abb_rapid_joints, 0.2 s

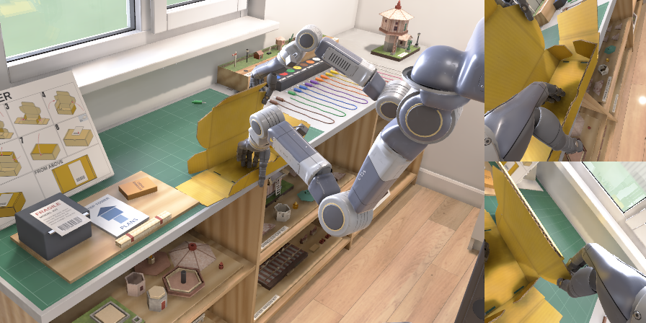R joints 4 53 -22 64 22 -75 -6, 666 -89 909, 3 -1 -100, 92 40 3, 0, tips 16 38 125, 20 54 127, 4 51 125, -13 47 122, -28 50 109. L joints 9 26 -23 81 25 -74 -27, 538 86 780, -2 4 -100, -76 65 4, 93, tips 16 5 124, 21 -104 125, 4 -101 125, -13 -104 122, -28 -102 103. Torso joints 547. Base. Camera -199 1167 1572, 51 -70 -50, -78 -62 6
T_ROB_R: MoveAbsJ [4.0,53.5,-22.1,63.5,22.3,-75.1,-6.2], vmax, fine, tool0;
T_ROB_R: g_MoveTo 0.0;
T_ROB_R: Set_thumb [15.5,37.5,124.6];
T_ROB_R: Set_index [20.4,53.8,126.6];
T_ROB_R: Set_middle [4.1,50.7,124.6];
T_ROB_R: Set_ring [-12.7,46.8,121.7];
T_ROB_R: Set_little [-28.0,49.6,109.1];
T_ROB_L: MoveAbsJ [9.1,26.4,-22.6,81.3,25.1,-74.5,-26.9], vmax, fine, tool0;
T_ROB_L: g_MoveTo 92.7;
T_ROB_L: Set_thumb [15.6,5.4,123.7];
T_ROB_L: Set_index [21.3,-103.7,124.5];
T_ROB_L: Set_middle [4.3,-100.8,125.4];
T_ROB_L: Set_ring [-12.5,-104.1,121.9];
T_ROB_L: Set_little [-28.3,-102.3,103.5];
Set_torso [547.2];
Set_base [0.0,0.0,0.0];

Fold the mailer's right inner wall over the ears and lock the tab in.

T_ROB_R: MoveAbsJ [4.0,53.7,-22.0,62.8,22.6,-74.9,-6.5], vmax, fine, tool0;
T_ROB_R: g_MoveTo 4.2;
T_ROB_R: Set_thumb [14.5,34.5,124.6];
T_ROB_R: Set_index [19.4,60.8,127.6];
T_ROB_R: Set_middle [4.1,54.7,124.6];
T_ROB_R: Set_ring [-12.7,50.8,121.7];
T_ROB_R: Set_little [-28.0,53.6,109.1];
T_ROB_L: MoveAbsJ [8.3,27.6,-23.0,78.0,24.4,-75.6,-26.1], vmax, fine, tool0;
T_ROB_L: g_MoveTo 95.5;
T_ROB_L: Set_thumb [15.6,5.6,123.9];
T_ROB_L: Set_index [21.4,-104.5,124.3];
T_ROB_L: Set_middle [2.4,-109.7,126.4];
T_ROB_L: Set_ring [-12.5,-104.3,121.9];
T_ROB_L: Set_little [-28.3,-102.4,103.4];
Set_torso [546.3];
